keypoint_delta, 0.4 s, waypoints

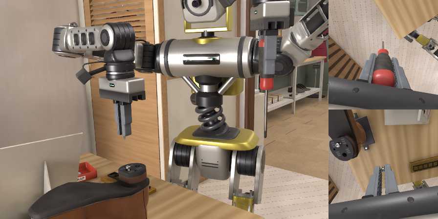R -100 202 721, 0 100 1, -70 -1 72, 8. L 203 65 653, 0 100 0, 5 0 100, 29. Base. Camera 470, -1 21 98, 100 4 0

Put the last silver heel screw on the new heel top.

R531509422497499501502500494 L500500500499500472502499529 B500500500
